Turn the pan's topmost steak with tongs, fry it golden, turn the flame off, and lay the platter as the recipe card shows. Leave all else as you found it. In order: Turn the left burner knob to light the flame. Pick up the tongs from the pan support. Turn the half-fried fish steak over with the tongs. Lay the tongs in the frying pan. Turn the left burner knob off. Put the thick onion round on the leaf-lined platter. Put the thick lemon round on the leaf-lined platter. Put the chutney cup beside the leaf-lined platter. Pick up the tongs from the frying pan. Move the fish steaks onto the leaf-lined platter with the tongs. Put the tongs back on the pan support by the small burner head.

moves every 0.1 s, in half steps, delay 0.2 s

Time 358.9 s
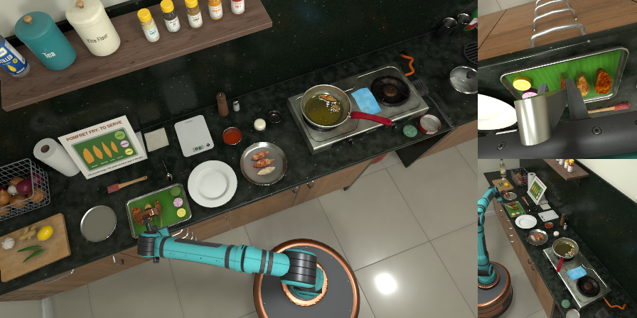C567 R396847311487592536406500466023

R542392519500496500500
R576388538500492500500
R606398554500488500500
R625410565499486502500
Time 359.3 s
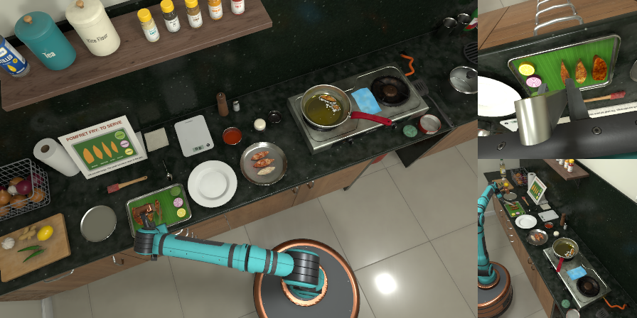C567 R399833313487592536406500465023

R635434572502484501500
R641452578502482501500
R645466582502482501500
R648474584500482500500
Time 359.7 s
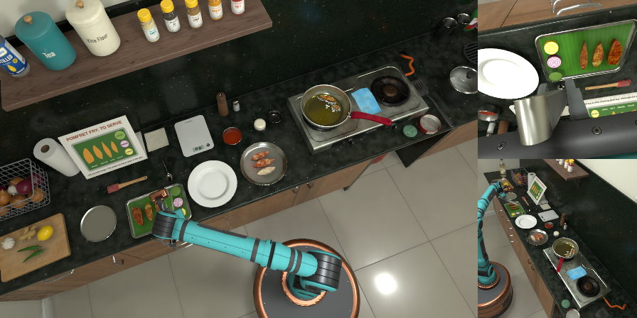C567 R419819324483592534410499457023

R652478585501484498500
R650480584501484498500
R650480585503484499500
R650480585502482501500
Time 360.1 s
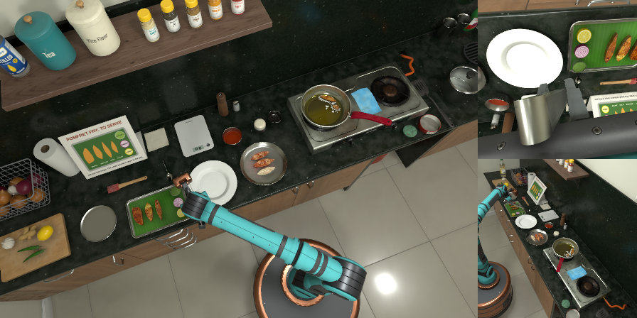C567 R443815338480593532415499448023

R652480586502482501500
R652480587501482498500
R650480587501482498500
R650480585501482498500
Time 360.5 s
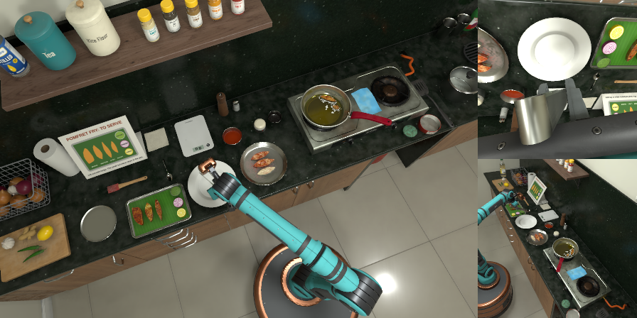C567 R468812352476592530421499439023

R650482586501482498500
R651482585501484499500
R650482588501484499500
R649482588501484499500
